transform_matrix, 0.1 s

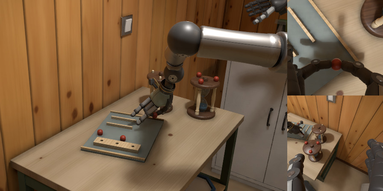R 489 -197 1271, 67 50 -55, 66 -73 15, 126, tips 0 -75 145, 23 74 147, 0 74 147, -23 74 147. L 599 282 888, 39 -2 -92, -19 -98 -6, 15, tips 0 20 129, 23 -88 140, 0 -13 130, -23 -88 140. Base. Camera -293 1260 1558, 64 -65 -40, -70 -71 5
right matrix: 0.325 0.664 0.673 0.489 0.463 -0.732 0.499 -0.197 0.824 0.150 -0.546 1.271; gripper: 0.126; thumb: 0.000 -0.075 0.145; index: 0.023 0.074 0.147; middle: 0.000 0.074 0.147; ring: -0.023 0.074 0.147
left matrix: 0.901 -0.193 0.388 0.599 -0.202 -0.979 -0.017 0.282 0.383 -0.062 -0.922 0.888; gripper: 0.015; thumb: 0.000 0.020 0.129; index: 0.023 -0.088 0.140; middle: 0.000 -0.013 0.130; ring: -0.023 -0.088 0.140
base: 0.000 0.000 0.000

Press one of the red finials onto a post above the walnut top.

right matrix: 0.324 0.664 0.673 0.489 0.464 -0.732 0.499 -0.196 0.824 0.150 -0.546 1.271
left matrix: 0.902 -0.193 0.387 0.599 -0.202 -0.979 -0.017 0.281 0.382 -0.062 -0.922 0.889; gripper: 0.001; thumb: 0.000 0.011 0.124; index: 0.023 -0.084 0.143; middle: 0.000 0.001 0.123; ring: -0.023 -0.081 0.144
